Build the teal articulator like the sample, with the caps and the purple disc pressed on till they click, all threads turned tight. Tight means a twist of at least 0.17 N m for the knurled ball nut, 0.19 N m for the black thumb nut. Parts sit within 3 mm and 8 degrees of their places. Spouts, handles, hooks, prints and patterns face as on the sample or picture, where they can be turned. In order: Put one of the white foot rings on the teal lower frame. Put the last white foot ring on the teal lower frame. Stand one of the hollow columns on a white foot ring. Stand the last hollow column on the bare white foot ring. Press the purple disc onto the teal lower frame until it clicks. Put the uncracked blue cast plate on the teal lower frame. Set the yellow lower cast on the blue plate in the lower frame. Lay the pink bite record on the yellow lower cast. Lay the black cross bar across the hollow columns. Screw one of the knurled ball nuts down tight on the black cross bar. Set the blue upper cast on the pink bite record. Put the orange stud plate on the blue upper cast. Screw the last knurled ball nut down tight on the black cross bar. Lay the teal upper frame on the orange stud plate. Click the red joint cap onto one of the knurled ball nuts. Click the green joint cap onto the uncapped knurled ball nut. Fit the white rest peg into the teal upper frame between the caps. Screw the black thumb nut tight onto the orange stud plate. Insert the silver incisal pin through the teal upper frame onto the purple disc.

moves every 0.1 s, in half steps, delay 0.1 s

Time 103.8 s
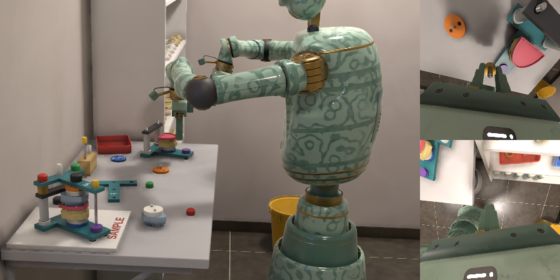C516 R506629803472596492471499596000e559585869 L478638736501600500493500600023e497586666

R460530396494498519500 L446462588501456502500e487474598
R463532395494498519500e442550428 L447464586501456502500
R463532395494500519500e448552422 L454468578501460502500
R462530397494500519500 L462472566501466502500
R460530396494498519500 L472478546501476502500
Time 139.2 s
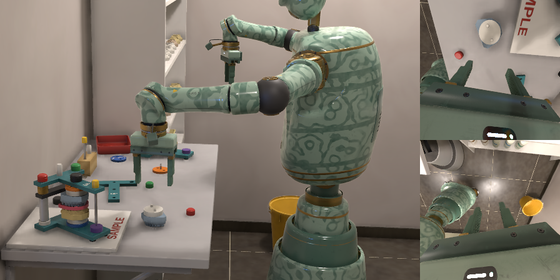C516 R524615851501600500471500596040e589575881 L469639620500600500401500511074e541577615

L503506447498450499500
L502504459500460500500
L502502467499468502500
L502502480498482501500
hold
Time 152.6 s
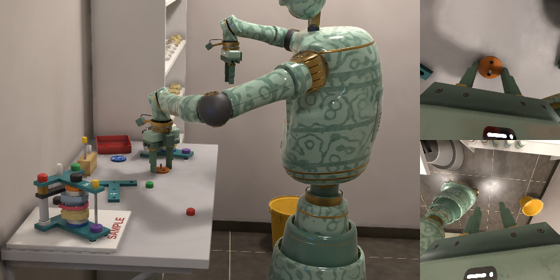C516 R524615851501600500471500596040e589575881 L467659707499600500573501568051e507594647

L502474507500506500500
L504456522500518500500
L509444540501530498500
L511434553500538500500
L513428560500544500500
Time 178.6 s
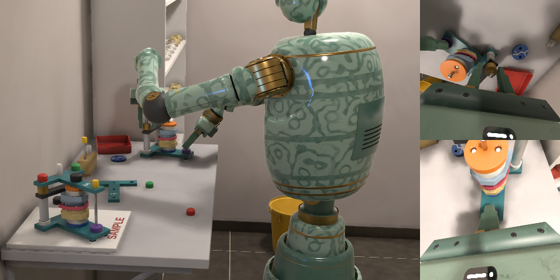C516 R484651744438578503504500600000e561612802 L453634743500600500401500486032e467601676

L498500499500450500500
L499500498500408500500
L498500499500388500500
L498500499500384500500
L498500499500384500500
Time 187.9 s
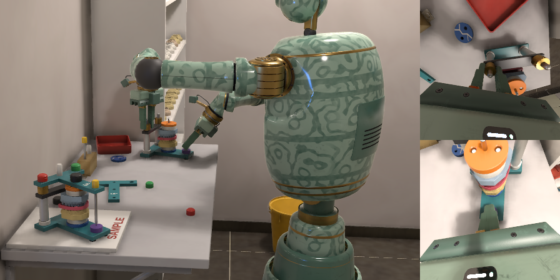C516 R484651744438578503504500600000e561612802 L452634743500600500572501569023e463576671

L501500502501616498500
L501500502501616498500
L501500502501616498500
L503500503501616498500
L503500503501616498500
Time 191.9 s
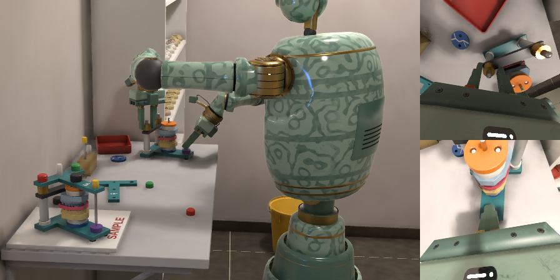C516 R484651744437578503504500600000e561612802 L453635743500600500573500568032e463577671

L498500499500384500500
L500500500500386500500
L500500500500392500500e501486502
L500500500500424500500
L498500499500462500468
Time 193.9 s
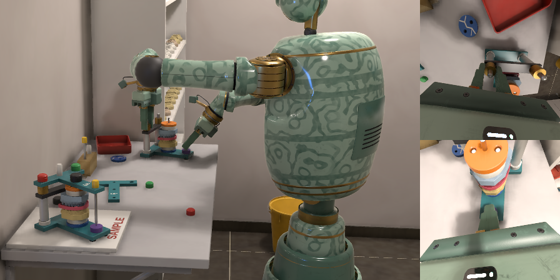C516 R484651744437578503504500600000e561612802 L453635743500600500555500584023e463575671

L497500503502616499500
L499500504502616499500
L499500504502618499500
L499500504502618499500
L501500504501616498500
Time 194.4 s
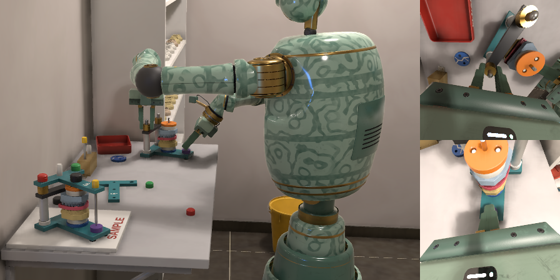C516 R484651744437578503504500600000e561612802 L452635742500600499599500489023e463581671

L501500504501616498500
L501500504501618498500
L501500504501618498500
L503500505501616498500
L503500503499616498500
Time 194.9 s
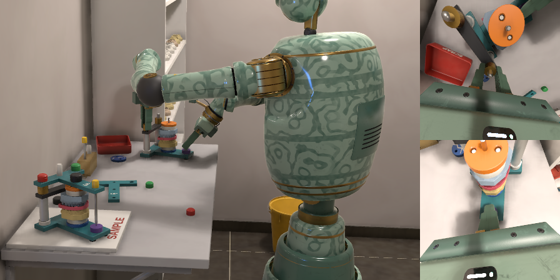C516 R484651744437578503504500600000e561612802 L452635743499600500536500407023e464588672

L503500503499618498500
R502514501 L503500503499618498500
L503500503499618498500
L502500501499618498500e509532511
L502500501500618500500
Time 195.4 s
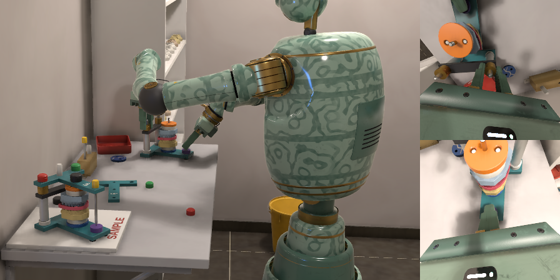C516 R484651744437578503504500600000e561612802 L452635743499600500434500425023e465594673

L502500501500610500500
L502500501500574500500
L500500500500536500510
L500500500500514500509
hold
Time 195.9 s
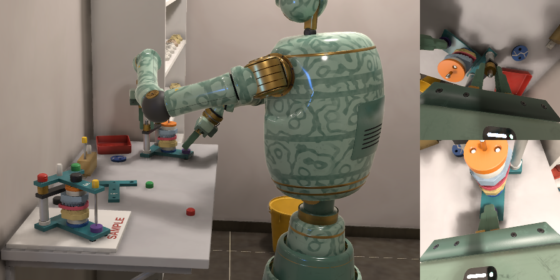C516 R484651744437578503504500600000e561612802 L452635743499600500401499485023e467600675

hold
hold
hold
L500500500500492500500
L500500500500450500500
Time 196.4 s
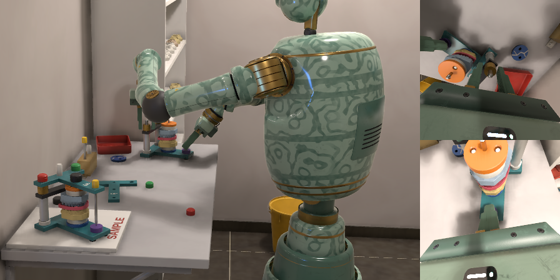C516 R484651744437578503504500600000e561612802 L452635743499600500401499485032e467600675

L499500502500408500500
L500500500500388500500
L498498499500384500500e493480494
L498498499500384500500
L500500500500386500500
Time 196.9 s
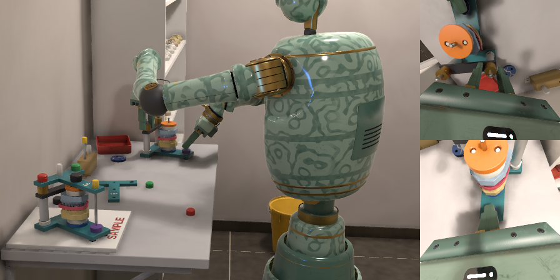C516 R484651744437578503504500600000e561612802 L452635743500600500450499413032e465595674

L500500500500384500500
L500500500500384500500
L500500500500384500500
L500500500500384500500
L500500500500386500500
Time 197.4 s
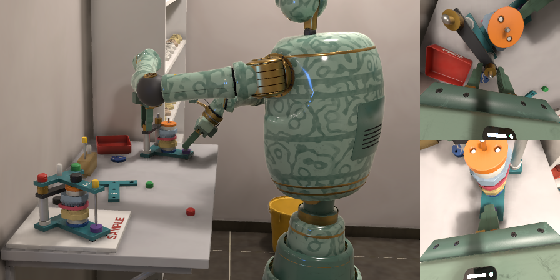C516 R484651744437578503504500600000e561612802 L452635743500600500555500416032e464588672

L500500500500384500500
L500500500500384500500
L498500499500384500500
L498500499501386498500
L499500502501386498500
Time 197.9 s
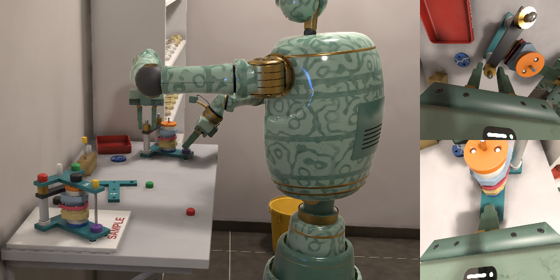C516 R484651744437578503504500600000e561612802 L452635743500600500600500510032e463581671

L499500502500384500500
L500498500500384500500
L500498500500384500500
L500500500500384500500
L500500500500384500500
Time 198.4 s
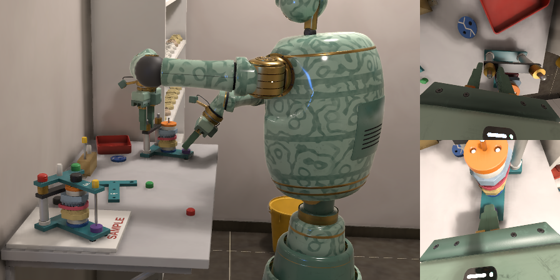C516 R484651744437578503504500600000e561612802 L452635743500600500537500593032e463574671

L500500500500392500500
L500500500500426500500
L500500500500464500468
L500500500500486500500
hold
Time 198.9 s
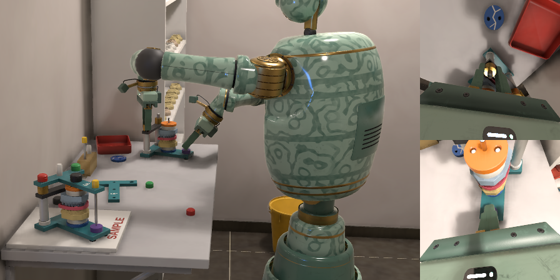C516 R484651744437578503504500600000e561612802 L452635743499600500469499595023e463570672

hold
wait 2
L499500502499550498500
L499500502499598498500
L499500502501616498500
L499500502500618500500
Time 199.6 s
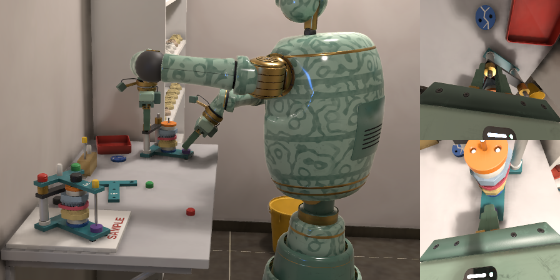C516 R484651744437578503504500600000e561612802 L452635743500600500504500600023e463572672

L499500502500618500500
L501500504500618500500
L501500504500618500500
L501500504500618500500
L501500502500620500500
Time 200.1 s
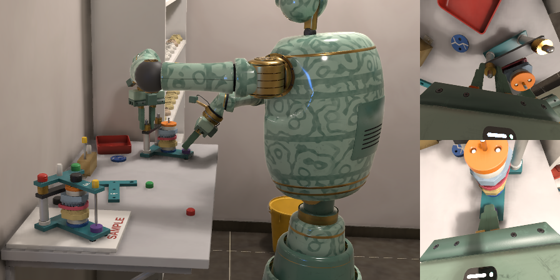C516 R484651744437578503504500600000e561612802 L452635743500600500591500542023e463578672

L501500502500620500500
L501500502500618500500
L501500504500618500500
L501498504500620500500
L501498502500616500500
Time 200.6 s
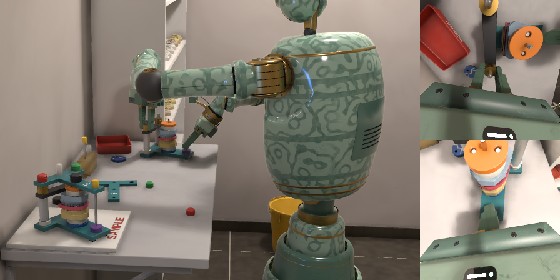C516 R484651744437578503504500600000e561612802 L452635743499600500578500438023e463585672

L501498502500594500500
L503498503500572500500e505522506
L503498503500562500500
L503498503501562498500
L501498502501562498500
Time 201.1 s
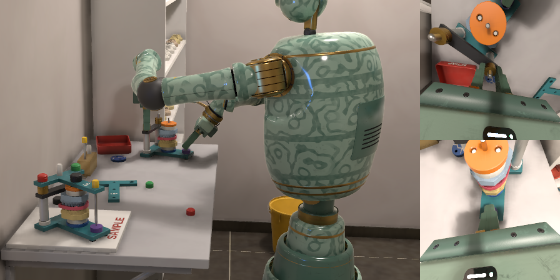C516 R484651744438578503504500600000e561612802 L452635743499600500508500400023e464591672

L503498503500560500500
L503498503500560500500
L501498502500560500500
L502498501500560500500
L502498501500558500500
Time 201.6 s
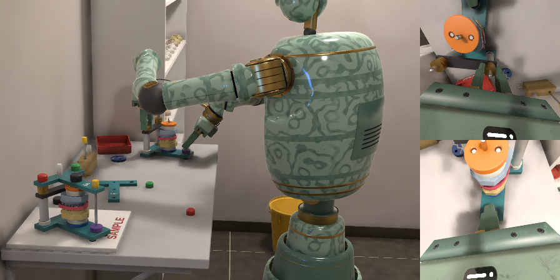C516 R484651744437578503504500600000e561612802 L452635743499600500454500411023e465594673

L500500500500480500500
hold
hold
hold
hold
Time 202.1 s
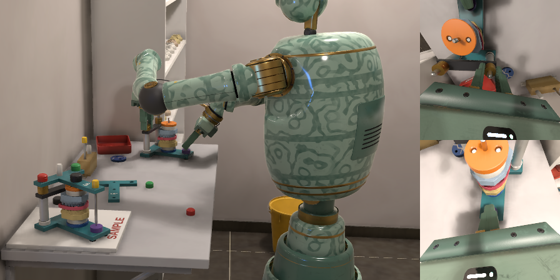C516 R484651744437578503504500600000e561612802 L452635743499600500452500412023e465594673

L502498501500512500500
L502498501499522498500
L502498501499516498500
hold
L502498501500504500500
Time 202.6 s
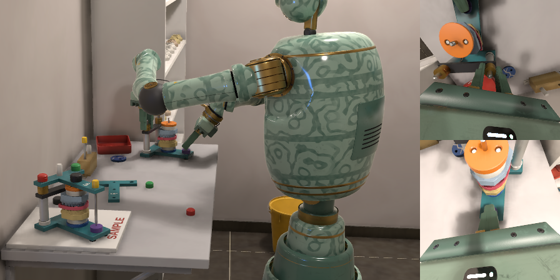C516 R484651744437578503504500600000e561612802 L452635743500600500444500417023e465594673

hold
L502498501500502500513
hold
hold
hold
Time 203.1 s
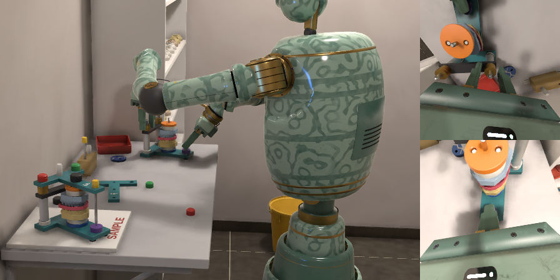C516 R484651744437578503504500600000e561612802 L453635743500600500443500418036e465594673

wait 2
R502492501 L500480500
R509474505499500496540 L501460498
R529462529500500494500 L500444494500496500500
R552464555500502487500 L498440485500488500515
R568468573499502483500 L492460458500464500500
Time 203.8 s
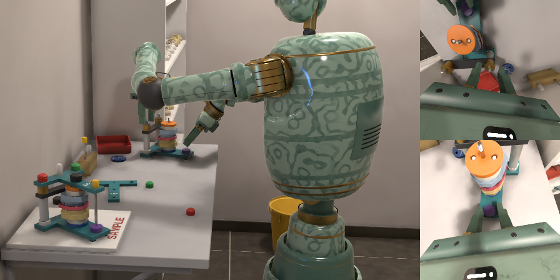C516 R487647747440580503504500600040e562609805 L452628743500600500444500417036e464589673

R571468582499502483500 L486486427498438499500
R575470583499504481500 L483508409498426499500
R578470582498504480500 L484520407500424500500
R577470584498504480500 L483530409500426500500
R577470584499502481500 L483534411500426500500
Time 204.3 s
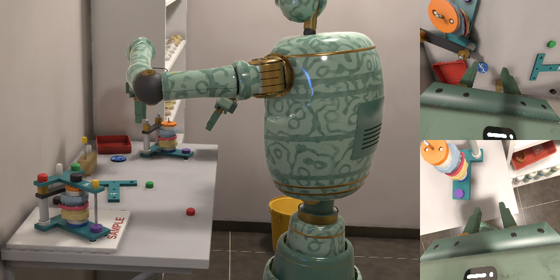C516 R506638769453588503507500600040e577600823 L449625724500600500495500400051e464583654

R577470584499502481500 L483538409499426498500
R577470584498504480500 L483538409499426498500
R577470584498504480500 L485536410500424500500
R579470584498504480500 L485536412499424502500
R579468584499504481500 L483536409498426499500
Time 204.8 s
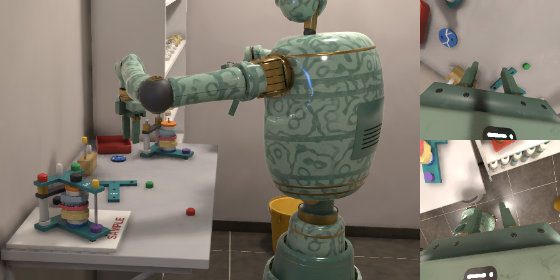C516 R527631791469595502509501600040e600588836 L444635699500600501562500421051e470583632

R577468584499502481500 L483536409498426499500
R577470584498502480500 L483536411500426500500
R579468584498504480500 L482536413500428500500
R577468584498504480500 L484532420500434500500
R576470581497502482500 L487528431498444499500
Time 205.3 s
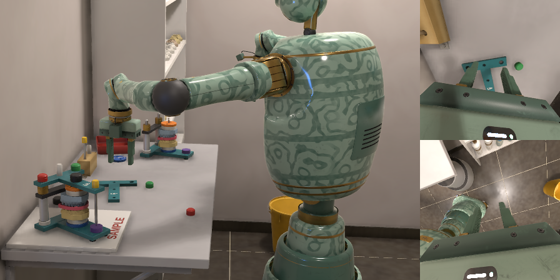C516 R547622814485599501512501599040e623579838 L439645675500600501598500481051e480580616

R569474575498502485500 L492520452498460499500
R558478563500502485500 L495510469500474500500
R544482547500502487500 L498504485
R530488532498502491500
R518494518 L500500500499500502500
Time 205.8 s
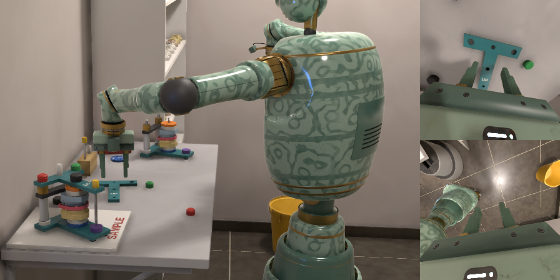C516 R564616832499600499514501599040e636575836 L437650663500600500599500515051e485578611

R507498506
hold
hold
hold
hold
L502498501
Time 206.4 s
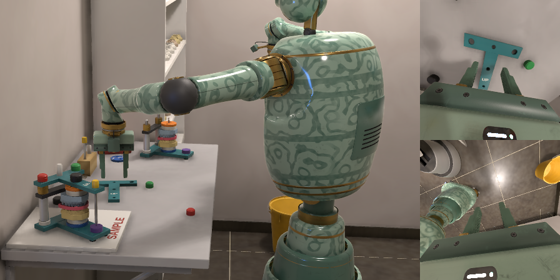C516 R566615835501600499515501599040e637574836 L437650663500600500599500515051e485578611

hold
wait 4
L500512500
L501524498
L499530498
L499532498
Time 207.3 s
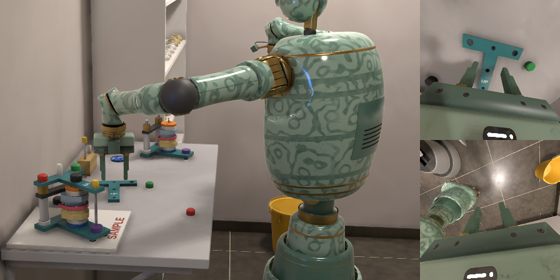C516 R566615835501600499515501599040e637574836 L437652663500600500599500515051e484579611

L501528498
L501518498
L502508501
hold
hold
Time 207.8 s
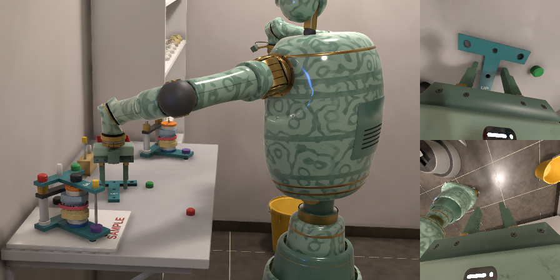C516 R566615835501600499515501599040e637574836 L437658663500600500599500515051e484580612

L500498500500500500460
L500498500501500498460
L500500500500500500460
L501500498500500500490
L501500498500500500490
